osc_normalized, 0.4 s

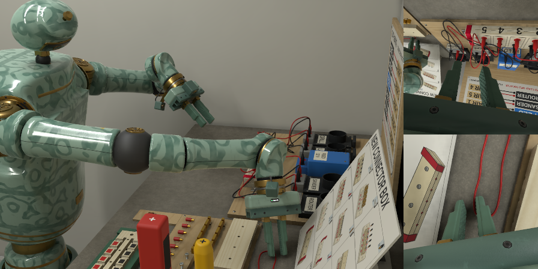R 699 -289 15, 11 -42 -90, -97 -26 0, 16. L 511 107 174, 66 -39 -65, 51 86 0, 28. Base. Camera 654 -1228 625, -11 93 -34, 99 10 -3

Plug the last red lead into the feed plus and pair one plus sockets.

[-0.004, 0.003, 0.031, -0.003, 0.002, 0.001, 1.00, 0.000, 0.000, 0.000, 0.000, 0.000, 0.000, 0.50, 0.000, 0.000, 0.000]
